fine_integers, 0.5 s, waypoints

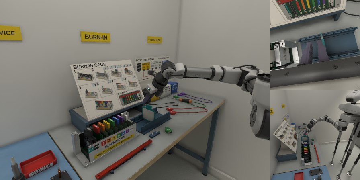R 766 -118 1017, 57 -1 -82, -2 -100 0, 15. Base. Camera 272 482 1311, 67 -68 -29, -71 -70 1
76604,-11849,101733,29926,-235,9355,1506,0,0,0

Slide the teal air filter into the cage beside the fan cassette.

76573,-13989,100523,29906,-251,9341,1506,0,-2,1
